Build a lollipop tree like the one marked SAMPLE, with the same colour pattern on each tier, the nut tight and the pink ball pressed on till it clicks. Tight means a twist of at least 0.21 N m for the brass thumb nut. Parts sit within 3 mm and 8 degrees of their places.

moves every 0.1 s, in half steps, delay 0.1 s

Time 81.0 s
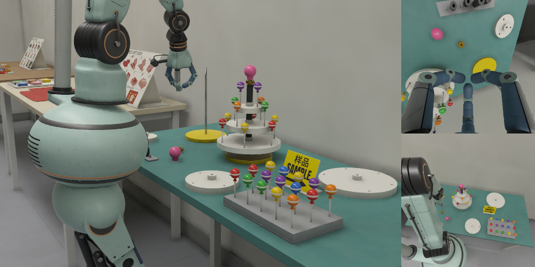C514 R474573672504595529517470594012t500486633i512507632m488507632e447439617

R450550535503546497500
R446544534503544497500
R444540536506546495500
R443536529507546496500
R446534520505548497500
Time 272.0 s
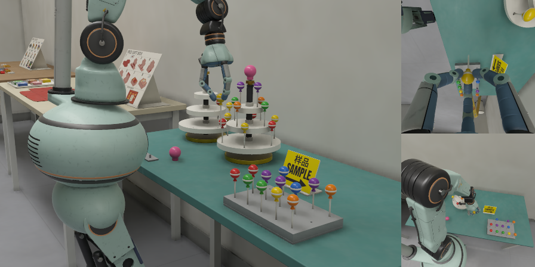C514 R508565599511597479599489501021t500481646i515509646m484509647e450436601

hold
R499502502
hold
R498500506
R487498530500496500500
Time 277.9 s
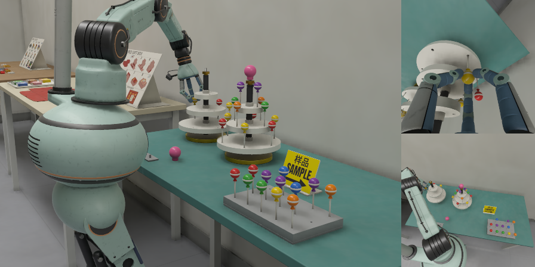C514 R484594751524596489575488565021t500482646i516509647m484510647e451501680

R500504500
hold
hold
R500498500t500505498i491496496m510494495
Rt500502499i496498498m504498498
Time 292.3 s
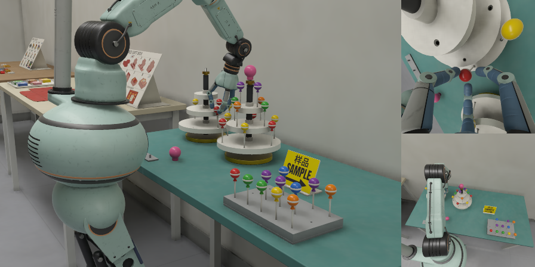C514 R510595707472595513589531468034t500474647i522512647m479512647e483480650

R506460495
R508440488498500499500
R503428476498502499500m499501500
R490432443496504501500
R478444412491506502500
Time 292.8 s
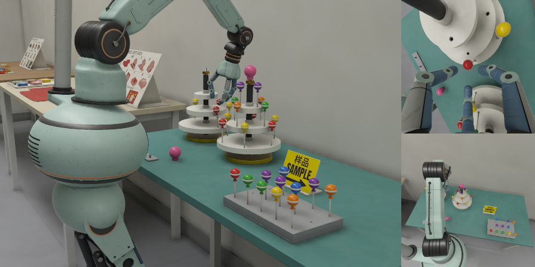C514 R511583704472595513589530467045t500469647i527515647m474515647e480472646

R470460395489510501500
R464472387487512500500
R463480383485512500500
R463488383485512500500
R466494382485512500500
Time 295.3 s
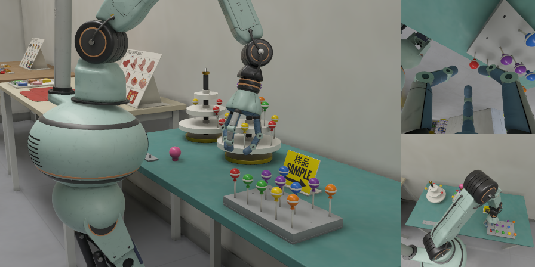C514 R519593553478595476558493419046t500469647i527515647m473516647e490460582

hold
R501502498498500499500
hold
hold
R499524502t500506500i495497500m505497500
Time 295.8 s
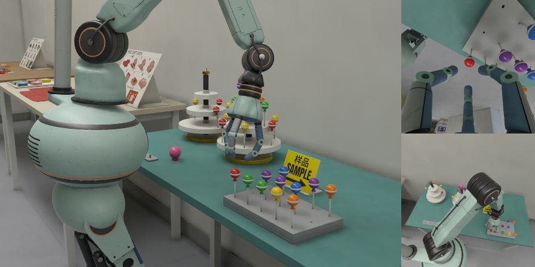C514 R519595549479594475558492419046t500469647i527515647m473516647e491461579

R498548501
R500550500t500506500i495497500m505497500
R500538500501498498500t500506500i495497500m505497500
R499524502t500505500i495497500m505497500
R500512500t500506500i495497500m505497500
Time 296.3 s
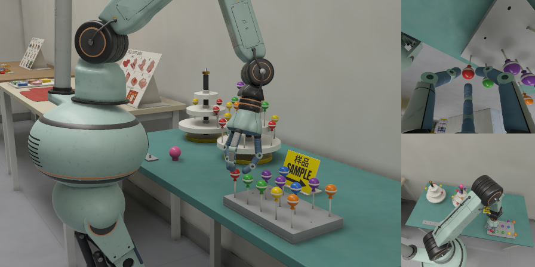C514 R519605549479594475558492419032t500477647i521512647m479512647e497468578

R500506500t500506500i495497500m505497500
Rt500506500i495497500m505497500
Rt500502499i497498498m504498498
Rt500505497i493496496m508495495
Rt500508495i489494493m512493493
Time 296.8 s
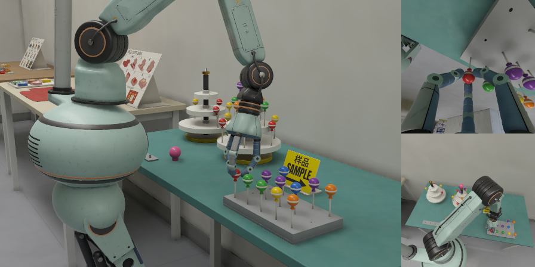C514 R519606549479595475558491419022t500482648i516509648m483510648e498469578

Rt500508496i490495495m510493495
Rt500506497i492496496m508495496
hold
R500500500t500504498i494497497m506496497
R500502500t500502499i498499499m502499499
Rt500499500i501501500m499500500
R500502500t500497500i503502500m498501500
Rt500495500i504502500m496502500
Rt500494500i505503500m495503500
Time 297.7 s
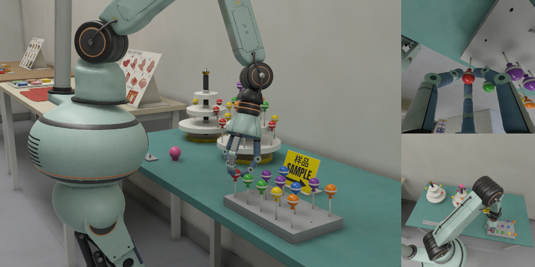C514 R519607549479595475558491419024t500481646i518510647m482510647e498469578

Ri503502500m497502500
hold
Rt500505500i495498500m505497500
Rt500505500i496498500
Rt500505500i495498500m505497500
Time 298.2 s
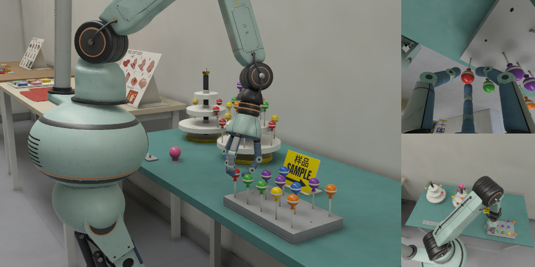C514 R519607549479595475558491419032t500476647i521512647m479512647e498469578

Rt500505500i495497500m505497500
Rt500505500m505497500
Rt500502499i497498498m504498498
Rt500504497i493496496m508495495
R500502500t500508496i489494494m512493493
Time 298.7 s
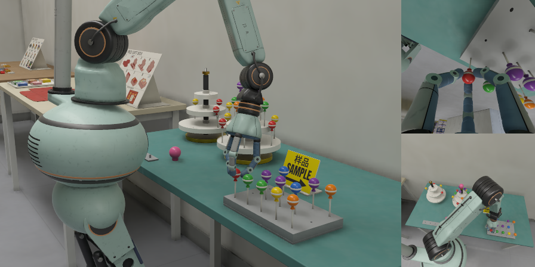C514 R519607549479595475558491419023t500481647i517510647m483510648e498469578

Rt500509496i489494494
hold
hold
R500484500
R500464500
R498446506
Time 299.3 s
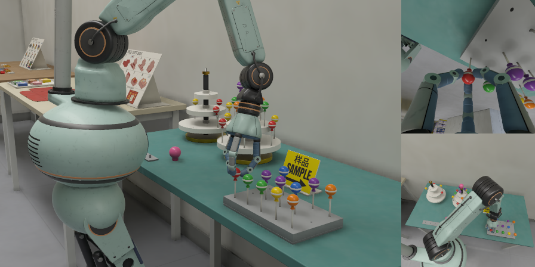C514 R519606549479595475558491419021t500482646i516509646m484509646e497468578

R495438517500498500500
R488440547500494500500
R480452575502488501500
R475466591504484501500
R476478597504482499500
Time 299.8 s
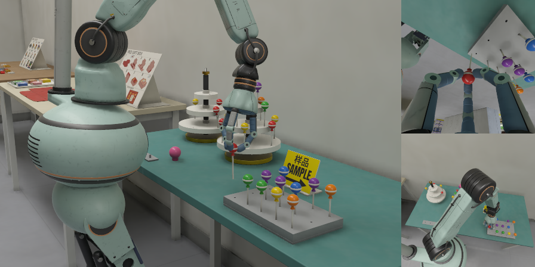C514 R516591559481595474562491422021t500482646i516509646m484509647e487456586

R477488585504484499500
R482494570504484501500
R491498539502490501500
R496500513t500507497i491496496m509495495
Rt500506497i493497497m508495496
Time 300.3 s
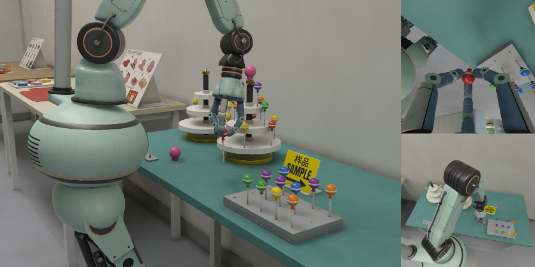C514 R511587579486595474573492432021t500482646i516509646m484509647e480451597

Rm507496496
R499500504502500501500t500505498
R493500529502494501500
R484498560502486499500
R478496583502480499500
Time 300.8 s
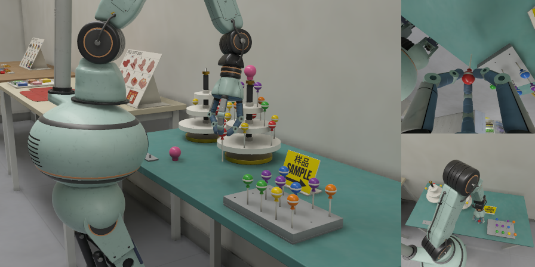C514 R510587581486596475574493433021t500482646i516509646m484509646e480450599

R473498598502476499500
R470500608504472501500t500507497i492495496m510495496
R469500614504470501500t500508497i490494496m511494495
R468500618504472499500
R467502620504472499500i490495495
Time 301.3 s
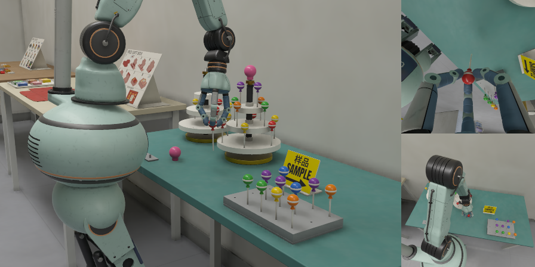C514 R502587608493596474588494453021t500482646i516509646m484509646e473448613

R468502618504470501500
R468502618502470501500
R470500618502470501500
R470500618502470501500
R470502618502470501500
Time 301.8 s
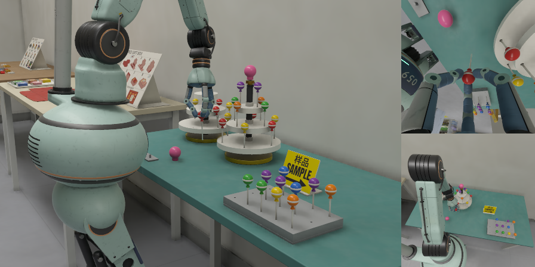C514 R493587641501596474598493479021t500482646i516509646m484509646e465450629

R469500620502470501500
R470500618500470500500
R469500620500470500500
R468500618500470500500
R466500615498470499500t500507497i491495496m510494495
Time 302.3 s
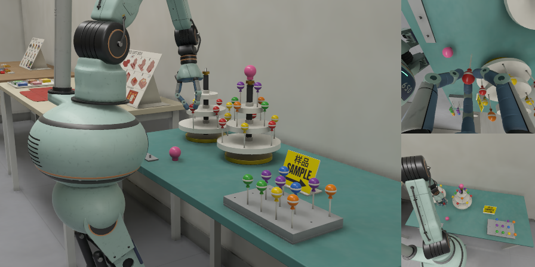C514 R485587674509596474599493508021t500482646i516509646m484509646e458456645

R466500615498470501500t500508496i490494495m511494494
R468502616498472501500t500507497i491495496m510494496
R470502616498474499500t500508497i490494496m511494495
R476502612498480499500
R481500601500486500500i490494495
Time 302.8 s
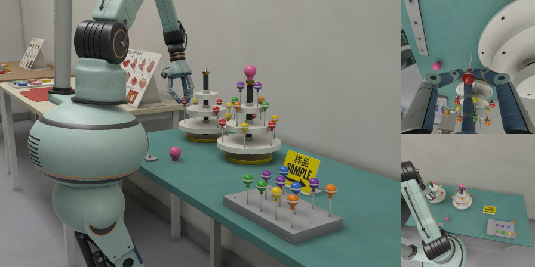C514 R476586706516595475594494535021t500482646i516509646m484509647e450467661

R487500586500490500500
R494500569
R497502551500498500500
R500500529t500507497i491496496m509495496
Rt500506497i493496496m508495496
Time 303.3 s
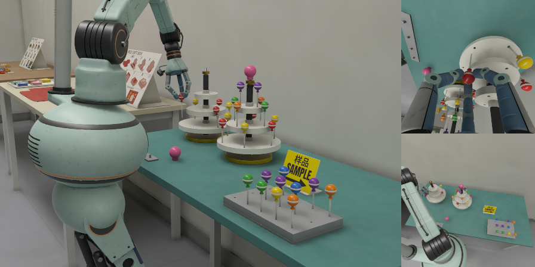C514 R472586728517595475590495543021t500482646i516509646m484509647e447481672

R500500500502498499500t500505498i493496497
hold
hold
R497510503
R494518505
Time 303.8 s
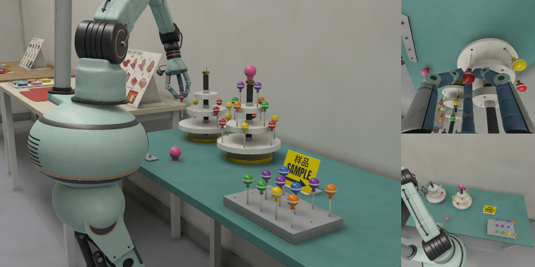C514 R472586729518595476590494543021t500482646i516509646m484509647e447481672

R495518503
R498512501
R500506500
hold
hold
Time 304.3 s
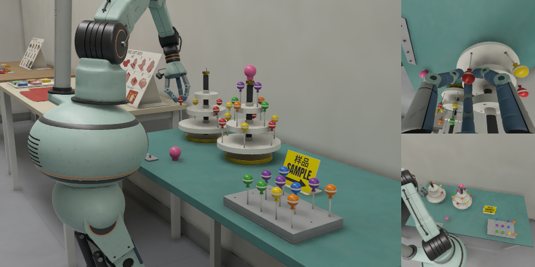C514 R471590730518595476590494543021t500482646i516509646m484509647e447484674

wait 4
R502502499
R503506497
R503508497
R505508497
R503506497
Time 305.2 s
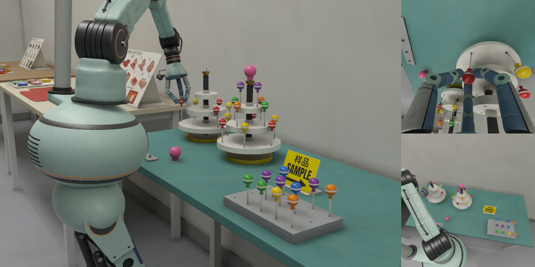C514 R472591729518595476590494543021t500482646i516509646m484509647e447484674

R503504497
R502504499
R502506499
R500508500
R498510499
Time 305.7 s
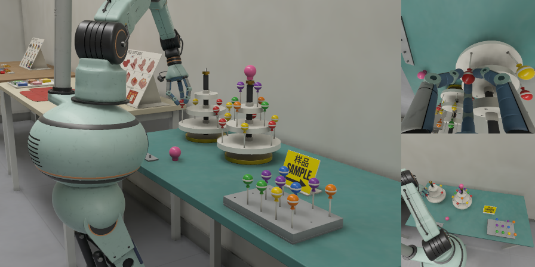C514 R473593728518595476590494543021t500482646i516509646m484509647e448484674

R498510501
R499510502
R499508502
Rm508496497
hold
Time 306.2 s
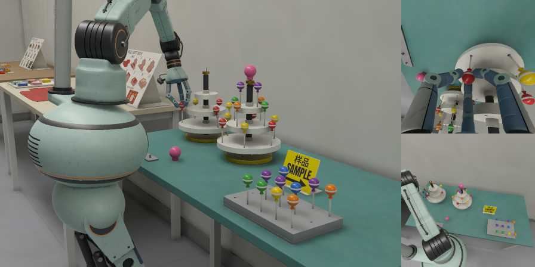C514 R472595729518595476590494543021t500482646i516509646m484509647e448486675

hold
hold
Rt500503498i496498498m504498498
Rt500500499i499500500m500500499
Rt500498500i502501500m498501500
Rt500496500i504502500m497502500
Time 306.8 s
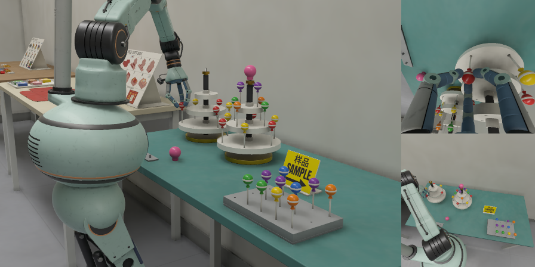C514 R472595729518595476590494543023t500481646i517510647m483510647e448486675

Rt500494501i505503500m495503500
Ri504502500
Rt500498500i502501500m498501500
hold
hold
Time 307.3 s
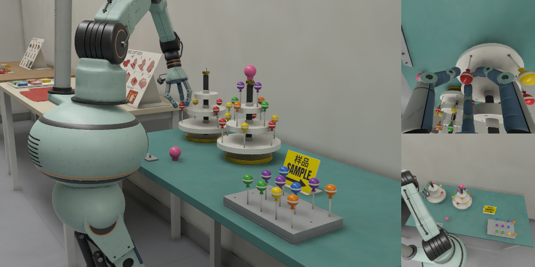C514 R472595729518595476590494543034t500475647i522512647m478513647e448486675

R498478501t500494500i505503500m495503500
R497454503
R497434497500502500500
R502428480
R515438442501504502500
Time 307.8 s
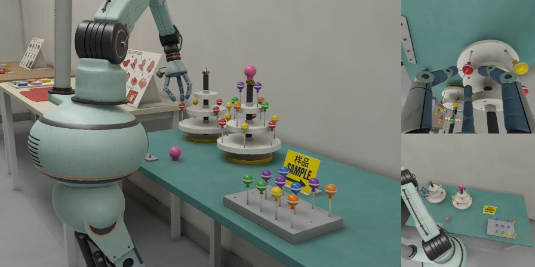C514 R472587729518595476590494543045t500469647i526515647m474515647e447481672

R530458407503508503500
R535474387505512504500
R537488380505514504500
R538496378505514504500
R538500378507516504500
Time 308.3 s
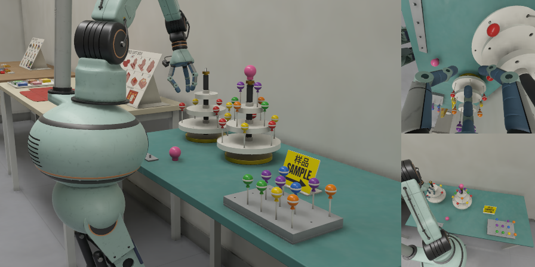C514 R479576704514597479593494535046t500469646i527515647m473515647e451460654

R537504380507518504500
R538508378507518504500
R538510378508516502500
R537512380508516502500
R537512380508518502500
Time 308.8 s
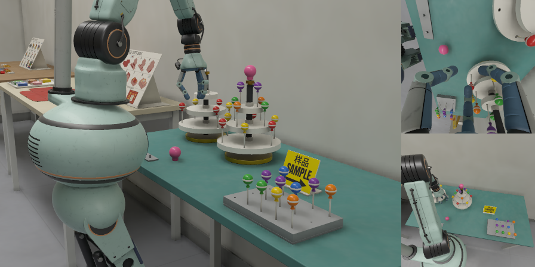C514 R490578670508599485598495519046t500469646i527515647m473516647e457449634

R537514380508518502500
R535514379508516502500
R538514378508516500500
R537514380508518500500
R537514380508518500500
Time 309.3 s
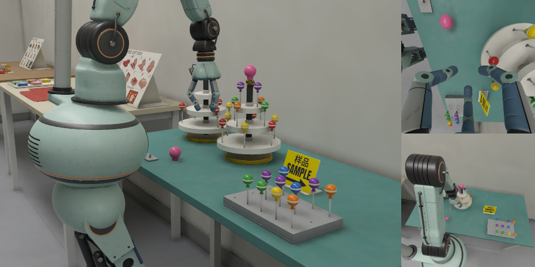C514 R501582637504600494600496503046t500469646i527515647m473515647e463444618

R537514380508518500500
R537514380506518500500
R537512380506516500500
R537512380509516498500
R539512380509518498500
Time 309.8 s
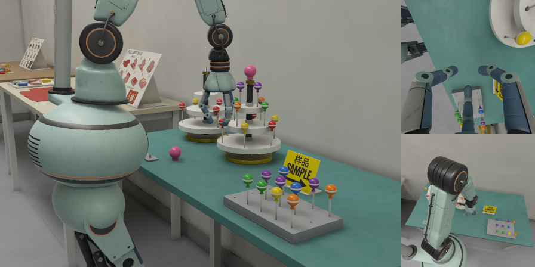C514 R511586604503600502599498485046t500469646i527515647m473515647e472445601

R538514378508518500500
R538514378509518498500
R537512380507518498500
R537512380507518498500
R540514378507518498500
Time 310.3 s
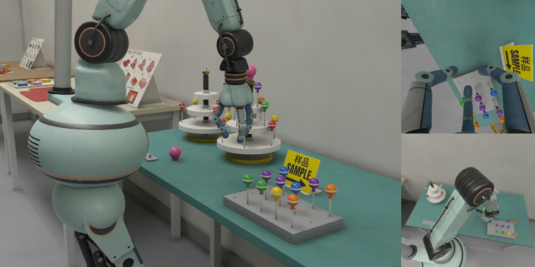C514 R521589571505599511595499468046t500469646i527515647m473515647e480451581

R538514378507516498500
R537514380507516496500
R537514380507516496500
R536514385505512497500
R533514395502508499500
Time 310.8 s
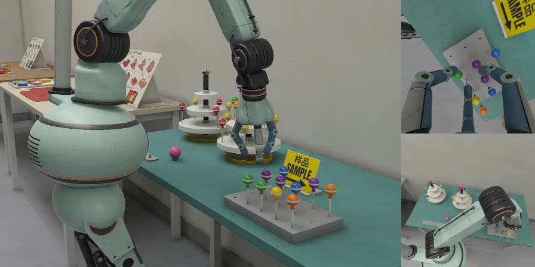C514 R533592538509598518589500454046t500469646i527515647m473516647e485463559

R528512410501506498500
R521508427
R515506448
R508502471
R503500490
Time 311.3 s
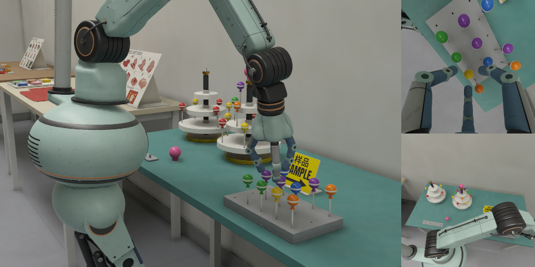C514 R540595515511597520587501450046t500469646i527515647m473516647e488475546

hold
hold
R505526497t500505500i495497500m505497500
R507550496500502500500
R505550497t500505500m505497500
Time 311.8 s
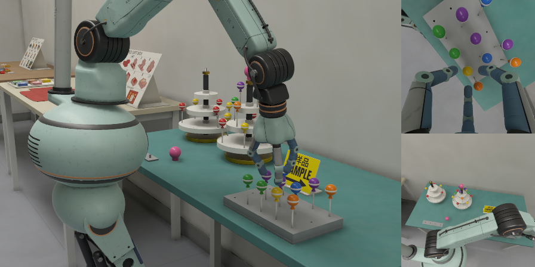C514 R540597514511597519586500450044t500470646i526515647m474515647e489477545

R501538498t500505500i495497500m505497500
R500524500t500505500i495497500m505497500
R500512500t500505500i495497500m505497500
Rt500505500i495497500m505497500
R500502500t500505500i495497500m505497500
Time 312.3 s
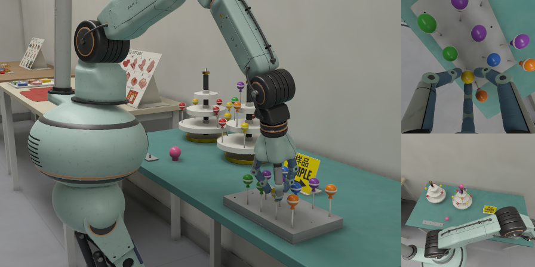C514 R541606513511597519586500449026t500479646i518510647m482510647e491483542

Rt500501500i498499499m503498499
Rt500504498i493496496m507496496
Rt500507496i489494494m511494494
Rt500509496i488493494m511494494
Rt500507497i491495495m509495495
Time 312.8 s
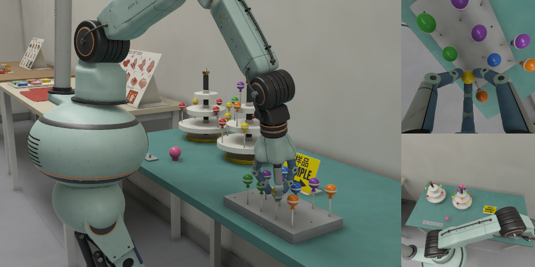C514 R541607513511597519586500449021t500481646i516509647m485509647e491483542

Rt500505497i492496496m507496496
R500498500
R500484500i493496497
R500466500t500506498
R499446502500498500500
R500432508
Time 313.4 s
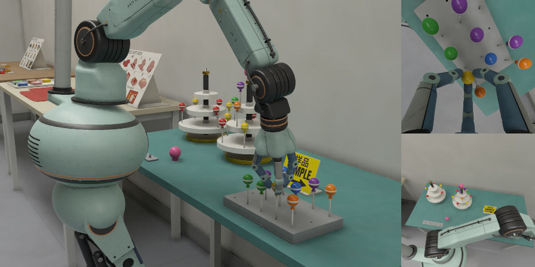C514 R541601513511597519586500449022t500481646i516509646m484509646e490481543

R501422525500494500500
R500418548500490500500
R499426575500488500500i492495496
R495438596500484500500t500507497i491495495m509495496
R489454607502480501500t500508497i490494495m510494495
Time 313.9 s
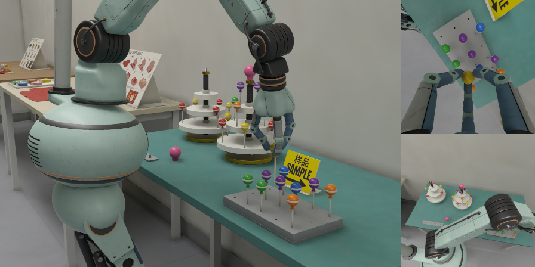C514 R541581526510598519590499456021t500481646i516509646m484509646e485465554

R484464612502476501500i489494495
R478476612502476501500
R473484613500476500500
R466490615500476500500
R463494612502476501500
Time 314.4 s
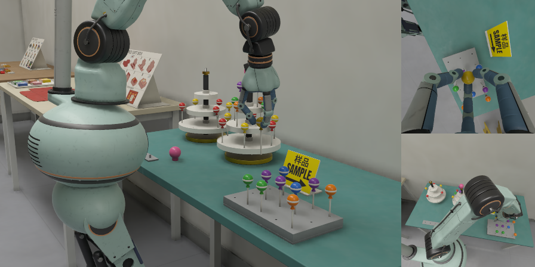C514 R534573557507598520597498477021t500481646i516509646m484509646e478452572

R463498606502478501500
R463502598502480501500
R467502584502482501500
R472502567501486502500
R485502537501492502500t500507497i492494496m509495496
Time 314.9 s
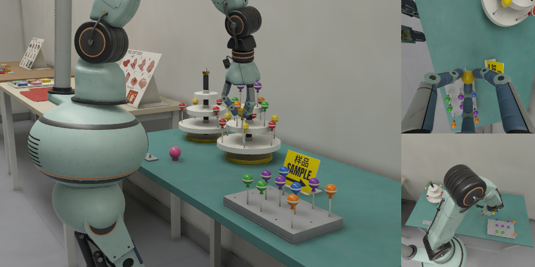C514 R524573584502598521600498496021t500481646i516509646m484509646e471445586

Rt500506497i493495496m507496496
Rt500506498m507496497
hold
R498500506i493495497
R489500530500494500500
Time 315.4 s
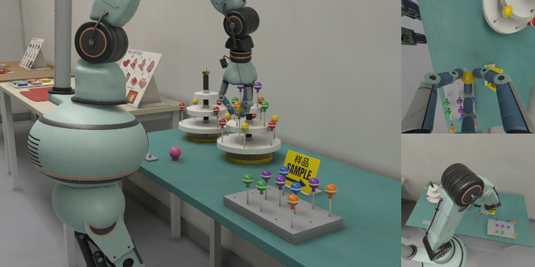C514 R522574587501598522600499498021t500481646i516509646m484509646e471445588

R477502556500488500500
R469504578502484501500
R467504592502482501500
R463504604502478501500
R462504610504478501500t500507496i491494495m508494496
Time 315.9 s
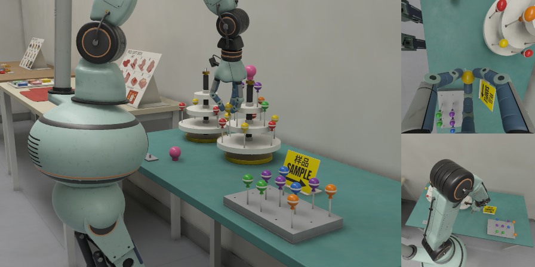C514 R515575606498598522599500511022t500481646i516509647m484509646e468443595

R463504612504478501500t500508496i490494495m509494496
R464506615503476503500t500509496i489494494
R466506615503476503500
R468508616504478501500m510494495
R468510616506478502500
